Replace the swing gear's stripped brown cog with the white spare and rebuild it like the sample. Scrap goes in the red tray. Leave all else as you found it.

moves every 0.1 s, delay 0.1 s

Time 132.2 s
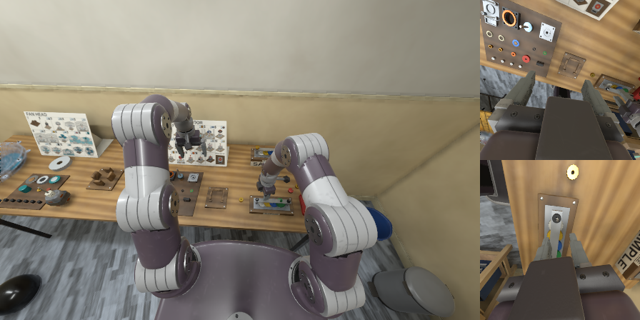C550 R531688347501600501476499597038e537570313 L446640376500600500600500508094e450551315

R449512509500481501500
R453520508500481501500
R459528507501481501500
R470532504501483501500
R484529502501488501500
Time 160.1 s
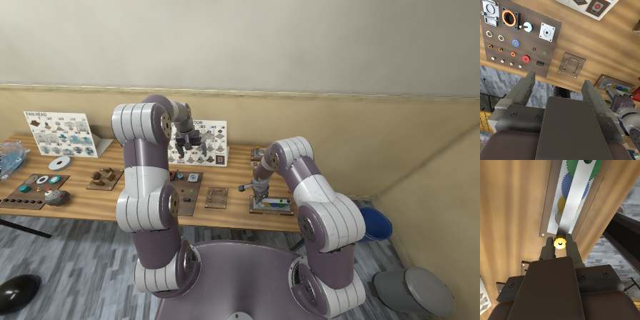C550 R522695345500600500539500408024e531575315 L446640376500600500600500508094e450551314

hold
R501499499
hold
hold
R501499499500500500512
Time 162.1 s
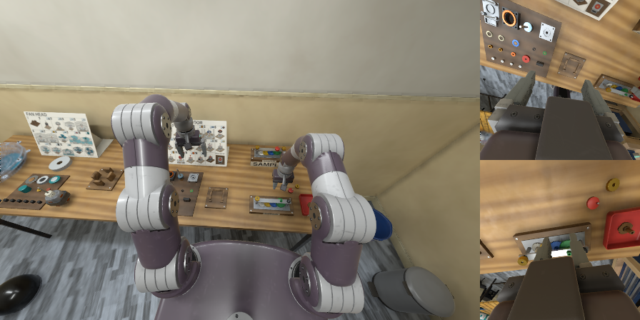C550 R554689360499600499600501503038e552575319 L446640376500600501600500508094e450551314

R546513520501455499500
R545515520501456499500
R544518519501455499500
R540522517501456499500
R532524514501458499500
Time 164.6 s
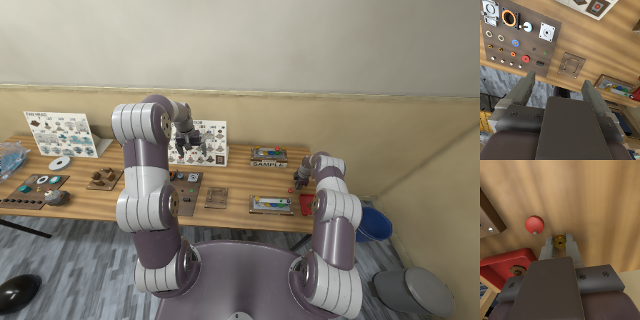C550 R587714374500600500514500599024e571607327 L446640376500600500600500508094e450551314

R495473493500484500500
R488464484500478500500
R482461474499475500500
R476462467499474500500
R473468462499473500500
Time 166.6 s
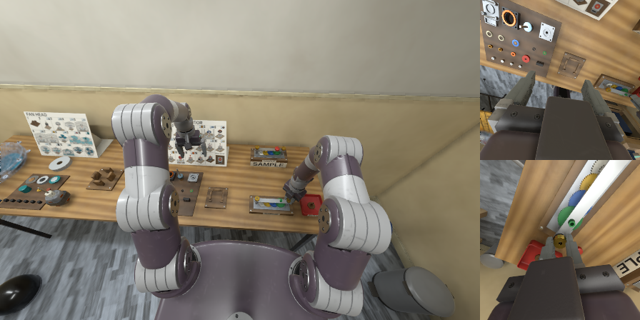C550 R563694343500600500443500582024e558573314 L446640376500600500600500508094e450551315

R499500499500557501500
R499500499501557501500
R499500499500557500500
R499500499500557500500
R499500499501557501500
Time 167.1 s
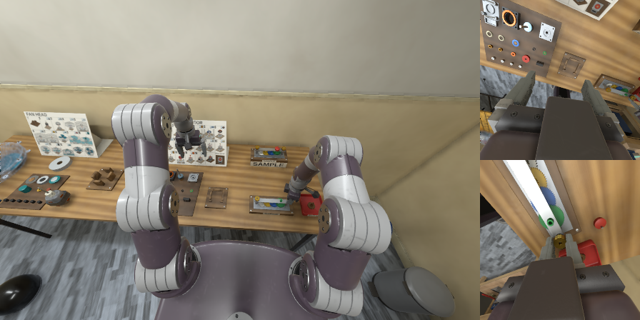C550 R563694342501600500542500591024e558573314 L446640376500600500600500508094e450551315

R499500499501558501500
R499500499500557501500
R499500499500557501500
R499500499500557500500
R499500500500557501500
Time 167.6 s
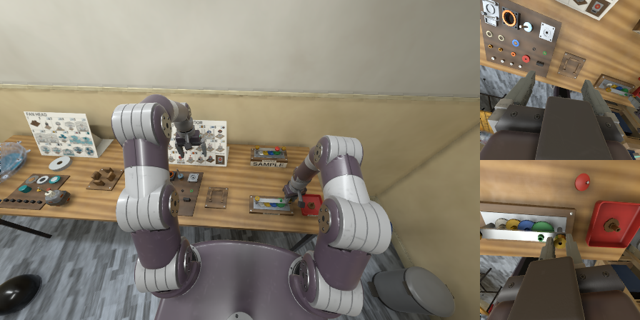C550 R563694342500600500600500509024e558573314 L446640376500600500600500508094e450551315

R499500500501557501500
R499500500501557501500
R499500500501557501500
R499500500501557501500
R499500500501557501500
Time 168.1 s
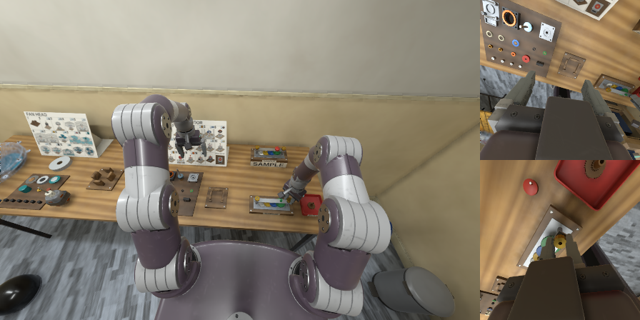C550 R563694342501600499557499418024e558573315 L446640376500600500600500508094e450551315

R499500500501557501500
R499500500501556501500
R499500500501556500500
R499500500501557500500
R499500500501557500500
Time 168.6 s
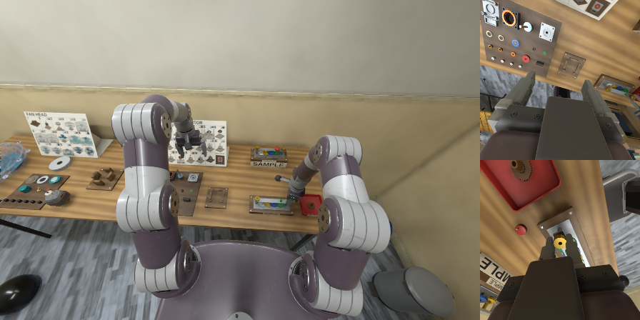C550 R563694343500600499457499410024e558573315 L446640376500600500600500508094e450551315

R499500500501556500500
R499500500501556500500
R499500499501549500510
R499500499501509500508
R500499500501466500500
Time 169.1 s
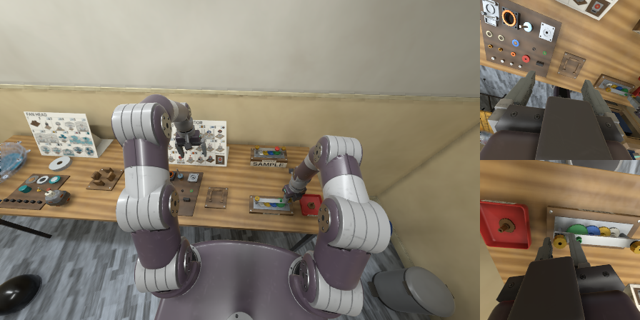C550 R563694342500600499402500480034e558573315 L446640376500600500600500508094e450551315

R500499500501445499500
R500499499500441499500
R500499498500440500500
R500499499500440500500
R500499499500441500500
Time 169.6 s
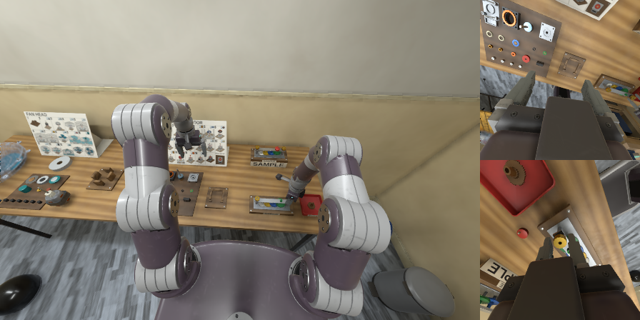C550 R563694343500600500466500406032e558573315 L446640376500600500600500508094e450551315

R500499499500441500500
R500500499500441499500
R500500499500440499500
R500499499500441500500
R501499499500441500500
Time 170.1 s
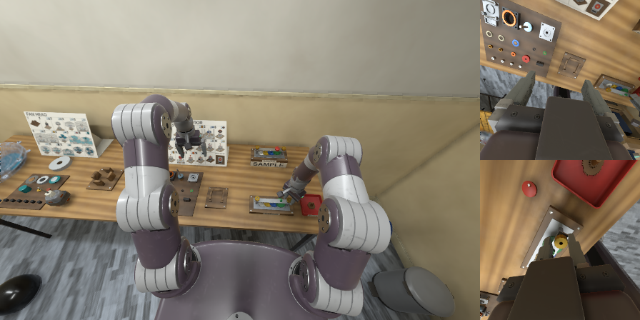C550 R563694343500600500569500428032e558573315 L446640376500600500600500508094e450551315

R500499499500441499500
R500499499500440499500
R500499499500440499500
R500499499500441499500
R500499499499440499500
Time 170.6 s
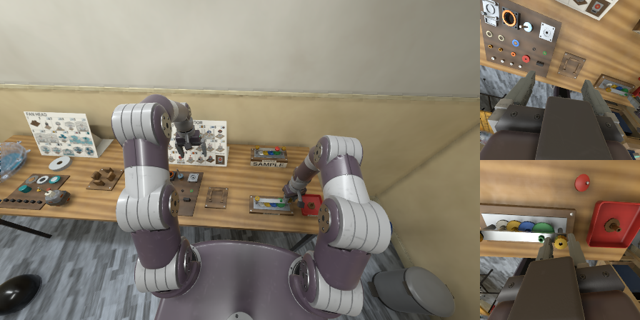C550 R563694343500600501596500529032e558573314 L446640376500600500600500508094e450551315

R500500499499440500500
R500500499500440500500
R500499499501441500500
R500499499500441499500
R500499499500440499500
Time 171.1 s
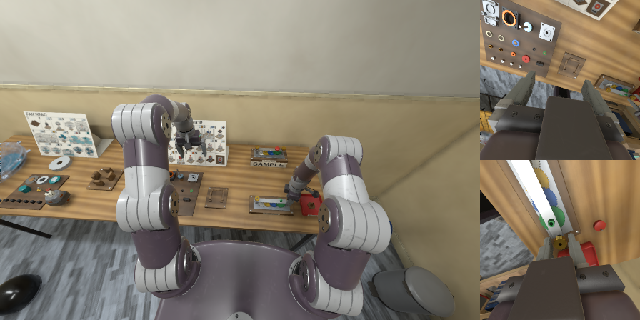C550 R563694342500600500518500598032e558573315 L446640376500600500600500508094e450551314

R500499499500440500500
R501499499500441500500
R501499499500441499500
R500499499501448499467
R499499499501489500500
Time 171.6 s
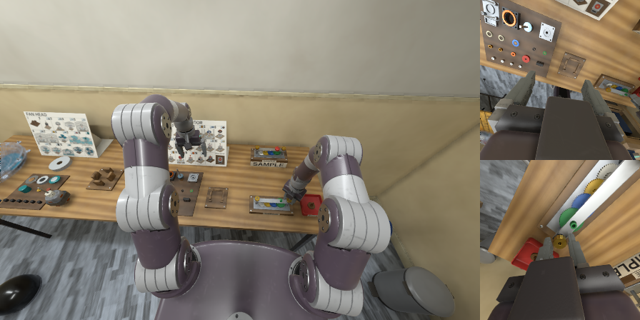C550 R563694342501600500420500560032e558573315 L446640376500600500600500508094e450551314

R499499500500534501500
R499500500500556501500
R499500500501560501500
R499500500501561501500
R499499499501560501500
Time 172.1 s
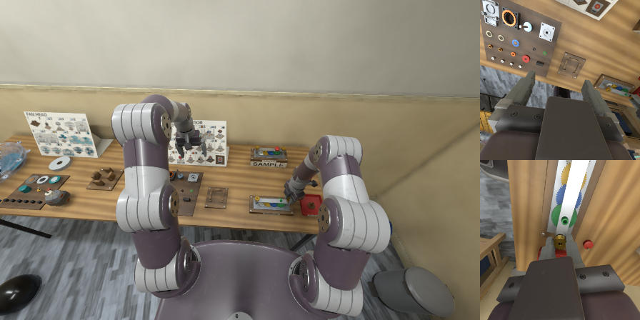C550 R563694343500600500477500597025e558573315 L446640376500600500600500508094e450551315

R499499499501560501500
R499500499501561501500
R499500499501561501500
R499500499501560501500
R499499499500560500500
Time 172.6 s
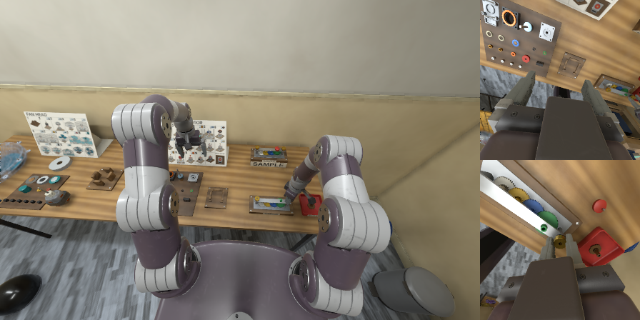C550 R563694342500600500576500565025e558573315 L446640376500600500600500508094e450551315

R499499499500560500500
R499499499500561501500
R499499499501561501500
R499500499501560501500
R499500499501560501500
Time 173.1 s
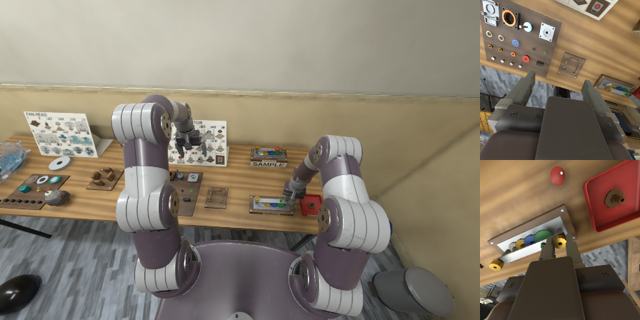C550 R563694342501600500592499460025e558573315 L446640376500600500600500508094e450551314

R499499499500560501500
R499499499501560501500
R499499499501559501500
R499499499501560501500
R499499499501560501500
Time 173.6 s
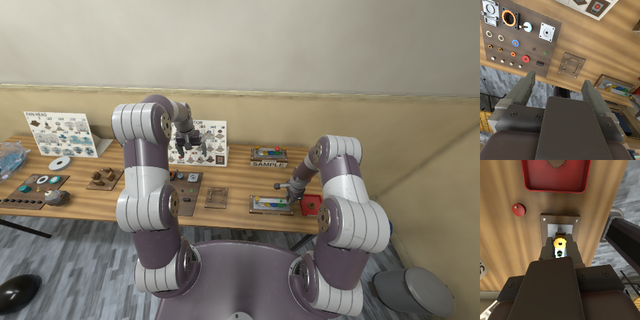C550 R563694342501600499505499400025e558573315 L446640376500600500600500508094e450551314

R499500500501559501500
R499500500501559501500
R499500500501560500500
R499499500501560500500
R499499500501555500500
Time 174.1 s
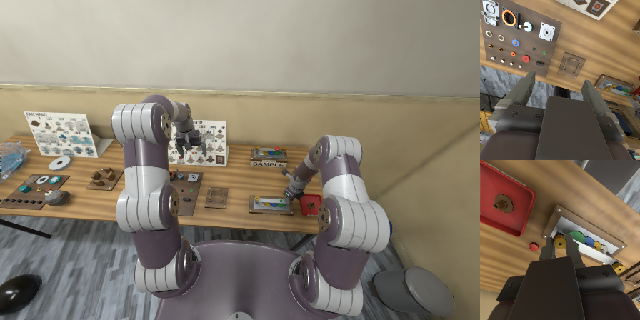C550 R563695343500600499413500451025e558573315 L446640376500600500600500508094e450551315

R499499500501535500500
R499499500501513500500
hold
hold
R499499500501475500510
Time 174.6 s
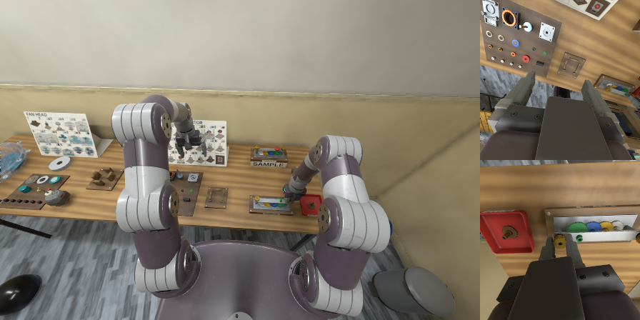C550 R563695342500600499400500491025e558573315 L445640376500600500600500508094e450551315

R499499500501451500508
R499499499501440499500
R500499499500440499500
R500500499500441500500
R500500499500440500500
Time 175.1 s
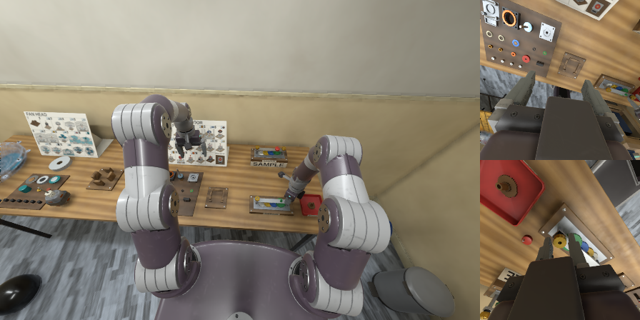C550 R563694343500600500446500416033e558573315 L446640376500600500600500508094e450551315

R501499499500440500500
R500499499500441499500
R500499499500441499500
R500499499500441499500
R500499499499440500500
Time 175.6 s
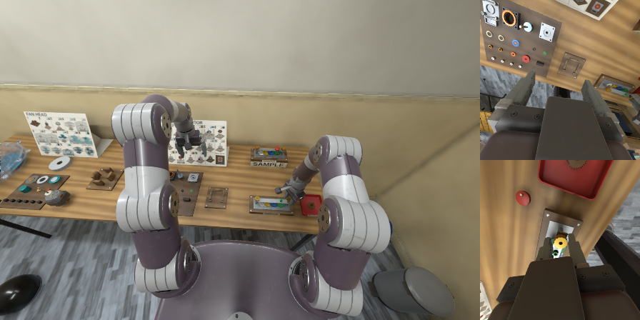C550 R563694343500600500551500414033e558573315 L446640376500600500600500508094e450551315

R500500499499441500500
R500500499500441500500
R500499499501441499500
R500498499500440499500
R500499499500441499500
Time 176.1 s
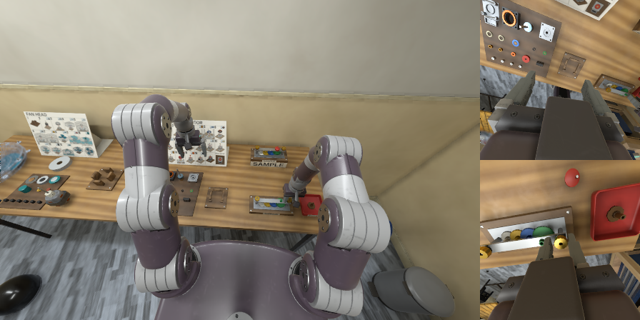C550 R563695342500600501600500507033e558573315 L446640376500600500600500508094e450551314

R500500499500441500500
R500500499500440500500
R501499499500440499500
R501499499500441499500
R500499499500440499500
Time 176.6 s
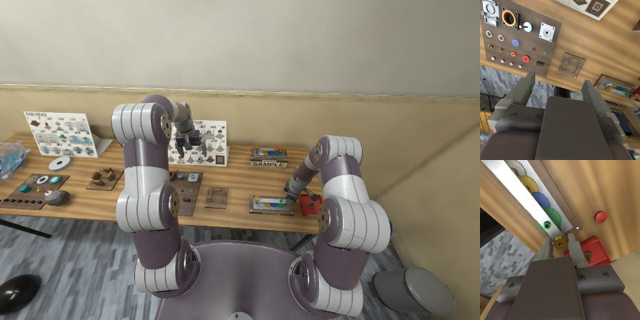C550 R563695342500600500548500588033e558573315 L446640376500600500600500508094e450551314

R500499499500441499500
R500499499500440500500
R500499499500440500500
R500499499500440499500
R500499499500449499467
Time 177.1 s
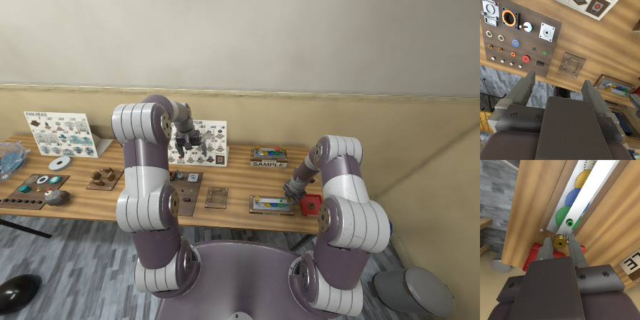C550 R563695342500600500435500576033e559573315 L446640376500600500600500508094e450551314

R500499499500490500500
R500499499500534501500
R500499500501555501500
R500499500501559500500
R500499500501560500500
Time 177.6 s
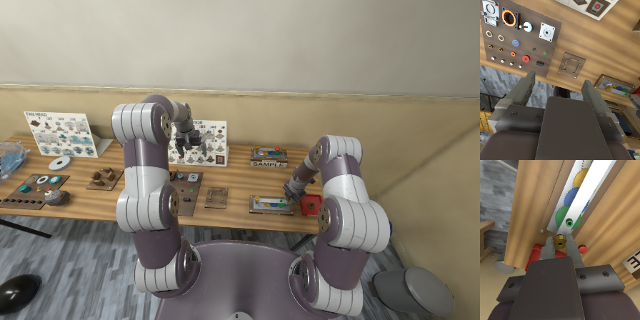C550 R563695342500600500446500584024e558573315 L446640376500600500600500508094e450551315

R500499500501560501500
R500499500501559501500
R500499499501560501500
R500499499501560500500
R500499499501559500500
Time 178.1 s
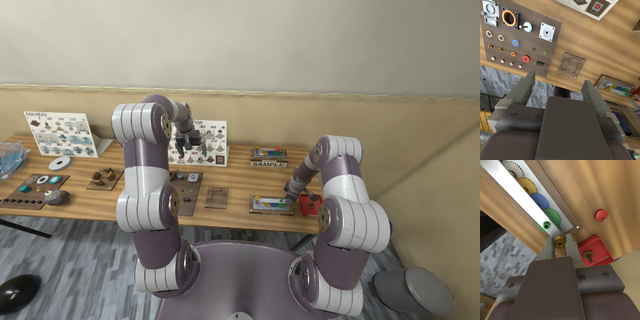C550 R563695342500600500552500585024e558573315 L446640376500600500600500508094e450551315

R500499499500560500500
R499499499500559500500
R499499499500559500500
R499499499501559501500
R499499499501560501500
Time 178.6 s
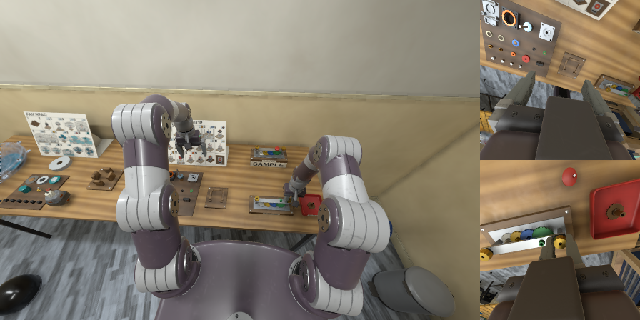C550 R563695343500600500598500481024e558573315 L445640376500600500600500508094e450551314

R499499499500560501500
R499499499500560501500
R499499499501560501500
R499499499501560501500
R499499499501560501500
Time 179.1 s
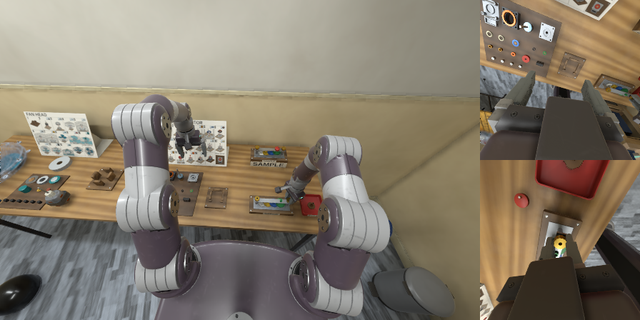C550 R563695342501600499527499404024e558573315 L445640376500600500600500508094e450551314

R499499499501560501500
R499499500501560501500
R499499500501560500500
R499499500501560500500
R499499500501559500500
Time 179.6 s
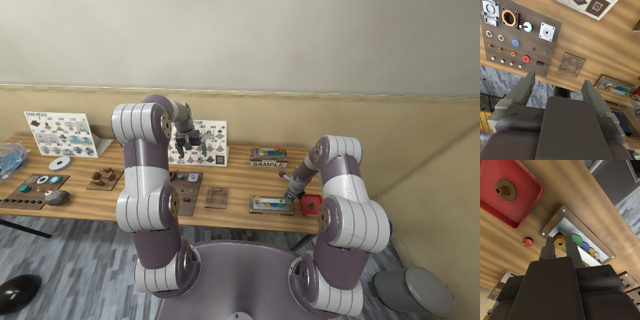C550 R563695342500600499426500433024e558573315 L445640376500600500600500508094e450551315

R499499500501551500510
R499499500501510500508
R499499499501466500500
R500500499500445500500
R500500499500441499500
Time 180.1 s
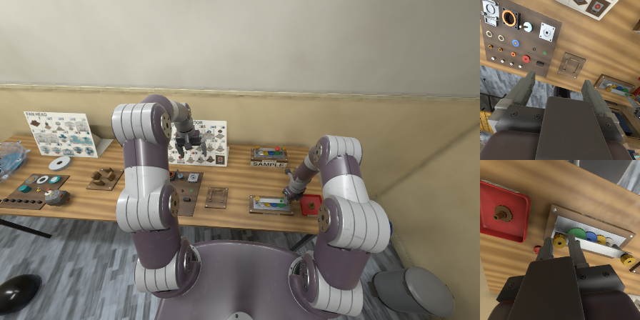C550 R563695342500600500415500448032e558573315 L446640376500600500600500508094e450551314

R500499499500440499500
R500499499500440500500
R500499499500440500500
R500499499500441500500
R500499499500441500500
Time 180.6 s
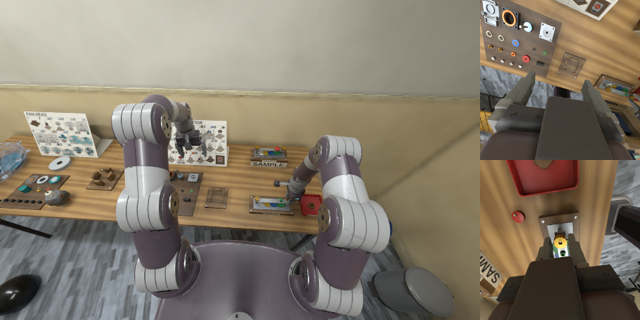C550 R563695343500600500509500400032e558573315 L446640376500600500600500508094e450551314

R501499499500441499500
R501499499500440499500
R500500499500440500500
R500500499499440500500
R500499499500441499500
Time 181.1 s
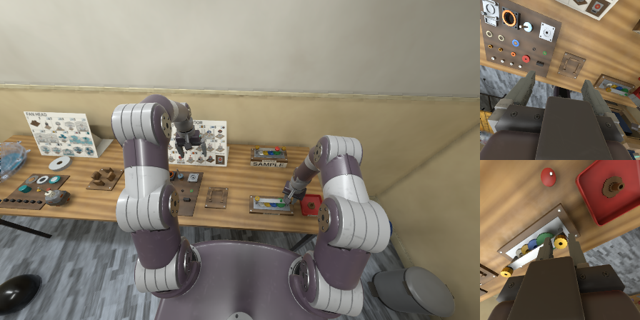C550 R563695342500600500593500463032e559573315 L446640376500600500600500508094e450551315

R500499499500440499500
R500499499500440499500
R500499499500441500500
R500499499500440500500
R500499499500441499500
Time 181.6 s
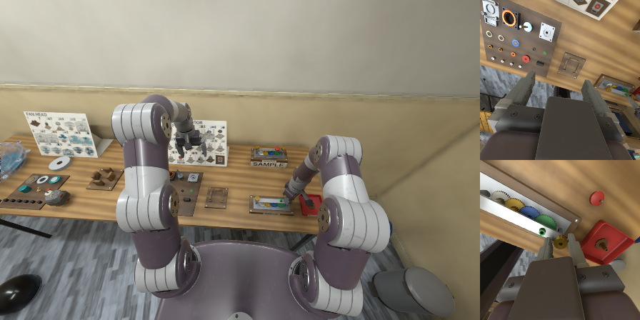C550 R563695342500600500574500567032e559573315 L446640376500600500600500508094e450551315

R500499499500441499500
R500499499500440500500
R500499499500440500500
R500499499500440499500
R500499499500440499500
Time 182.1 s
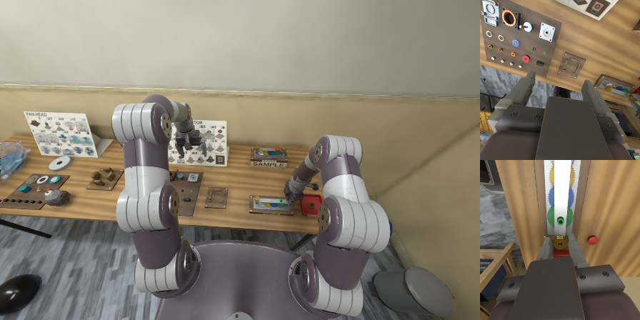C550 R563695342500600500473500596032e559573315 L446640376500600500600500508094e450551315

R500500499500441500500
R500500499500445500500
R500499499501465500500
R500499499501487500500
R500499499500498500500
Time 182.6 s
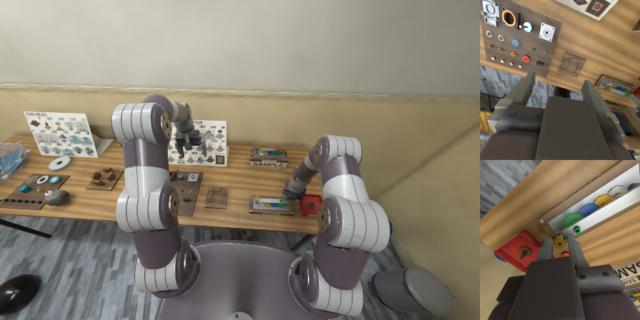C550 R563695342500600500409500542032e558573315 L446640376500600500600500508094e450551314

hold
hold
R500499499500525500467
R500499499500550500500
R500499500501559500500
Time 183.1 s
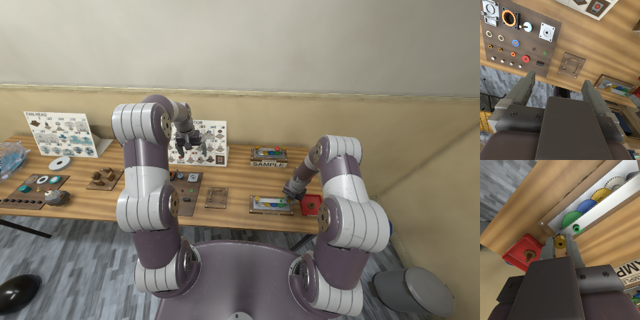C550 R563695342500600500422500563025e558573315 L446640376500600500600500508094e450551315

R500499500501559501500
R500499500501560501500
R500499500500560501500
R500499500500559500500
R500499499501559500500
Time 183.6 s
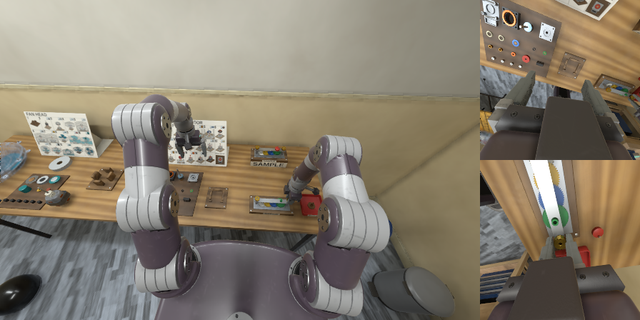C550 R563695342500600500522500598024e558573315 L446640376500600500600500508094e450551315

R500499499501559500500
R500499499501560501500
R500499499501560501500
R500499499500559500500
R500499499500559501500
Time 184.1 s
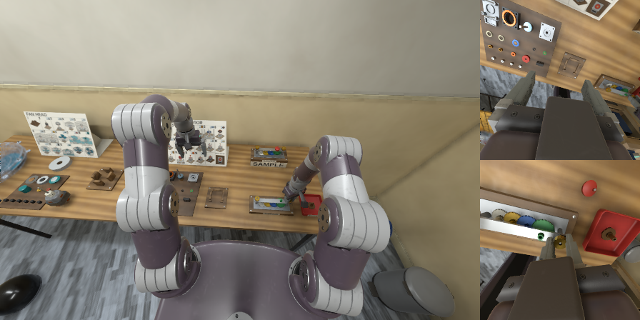C550 R563695343500600500597500524024e558573315 L446640376500600500600500508094e450551314

R499499499500559501500
R499499499500560501500
R499499499500560501500
R499499499501560501500
R499499499501559501500
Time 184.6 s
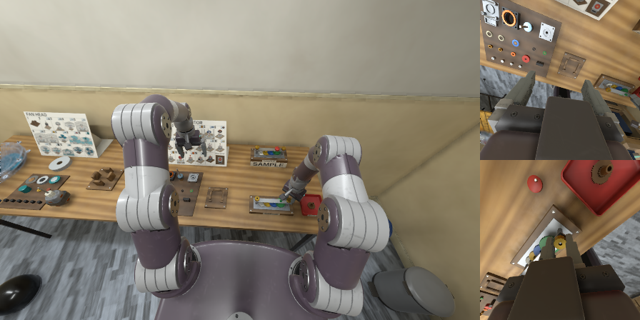C550 R563695342501600500566499425024e558573315 L445640376500600500600500508094e450551314

R499499499501560501500
R499499499501560501500
R499499499501560501500
R499499499501559501500
R499499500501560500500
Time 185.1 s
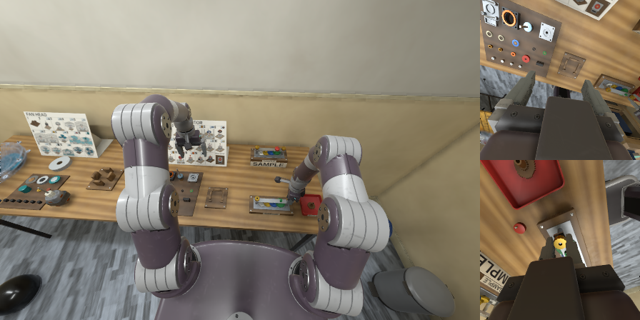C550 R563695342500600499462499408024e558574315 L445640376500600500600500508094e450551314

R499499500501560500500
R499499500501560500500
R499499500501552500510
R499499500501511500508
R500499500501466500500
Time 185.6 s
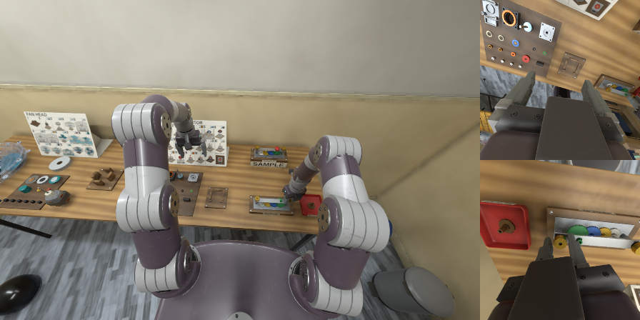C550 R563695342500600499402500480034e558574315 L446640376500600500600500508094e450551315

R500499499501444500500
R500499499500441499500
R500499499500440499500
R500500499500440500500
R500500499500440500500
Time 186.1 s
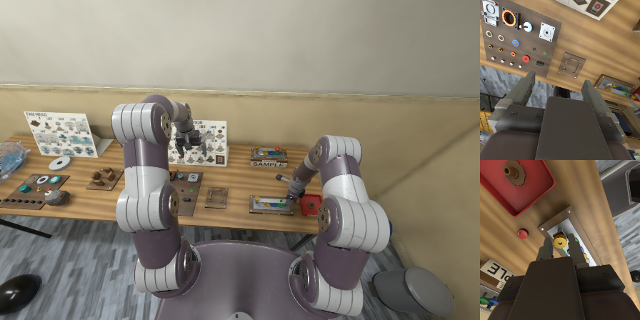C550 R563695343500600500466500406032e558573315 L446640376500600500600500508094e450551315

R500499499500440500500
R500499499500441499500
R500499499500441499500
R500499499500440500500
R500499499499440500500
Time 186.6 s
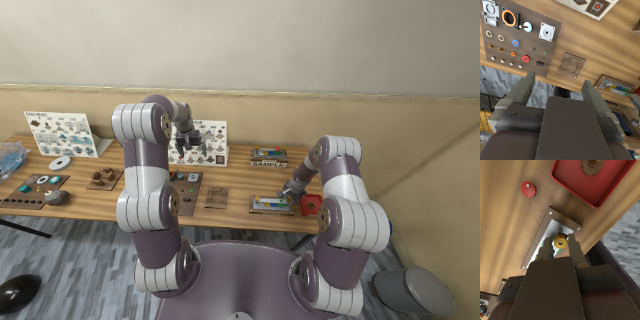C550 R563695343500600500569500427032e558573315 L446640376500600500600500508094e450551315

R500499499500441499500
R500499499500440499500
R500499499500440499500
R500500499500440500500
R500500499500440500500
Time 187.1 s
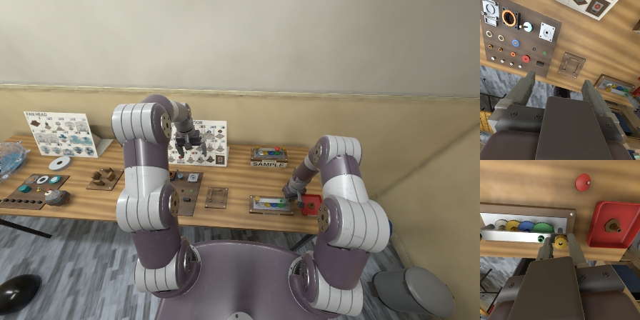C550 R563695343500600500596500529032e558573315 L446640376500600500600500508094e450551315

R501499499500440499500
R501499499500440499500
R500499499500441500500
R500499499500441500500
R500499499500444499500
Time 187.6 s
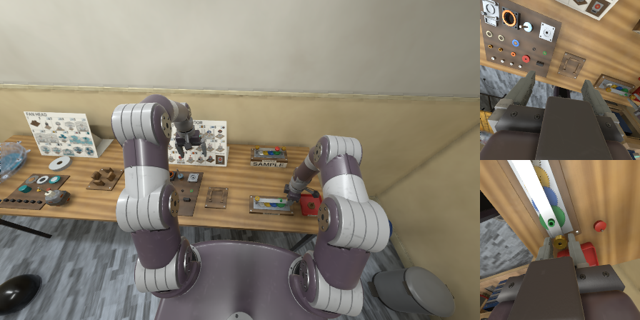C550 R563695342500600500516500599032e559573315 L446640376500600500600500508094e450551315

R500499499500465499500
R500499499500487500500
hold
hold
R500499499501525500467
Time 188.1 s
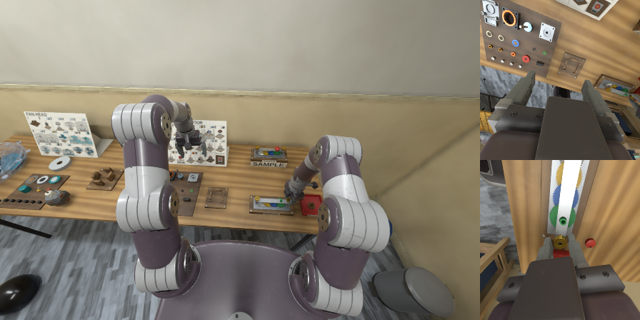C550 R563695342500600500474500597032e559573315 L446640376500600500600500508094e450551315

R500499499501550500500
R500500499500559501500
R500500499500559501500
R500500499500560501500
R500500499500561501500
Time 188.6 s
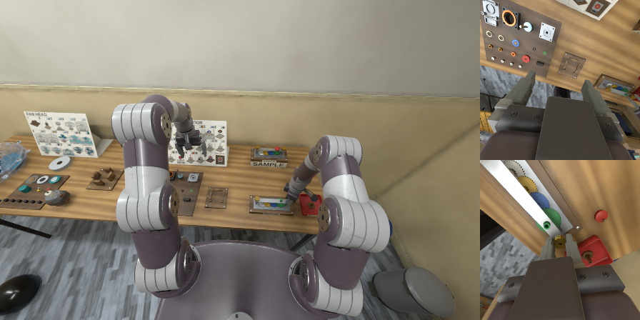C550 R563695342500600500560500580024e559573315 L446640376500600500600500508094e450551315

R500500499500560501500
R500500499500560501500
R500500499500559501500
R500500499500559501500
R500500499500560501500
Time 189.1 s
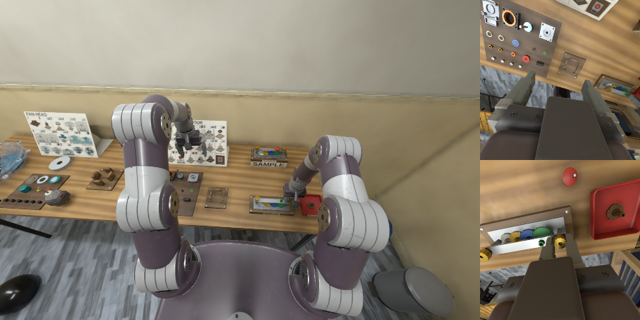C550 R563695342501600500598499482024e559573315 L446640376500600500600500508094e450551315

R500500499501560501500
R500500499501560501500
R500500499501557501500
R500500499501545501500
R500500499501532501500
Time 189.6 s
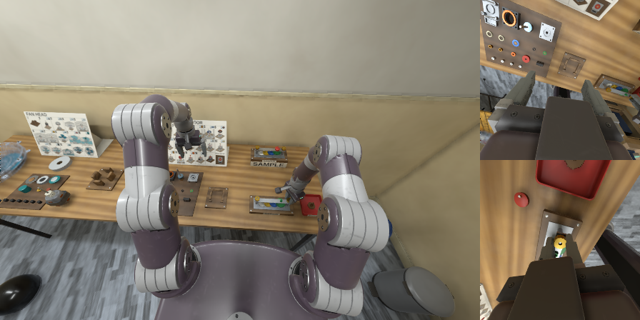C550 R563695342501600499531499405024e558574315 L446640376500600500600500508094e450551315

R500500499501525501500
R500500499501523500500
R500499499501523500500
R500499499501523500500
R500499499500518501500
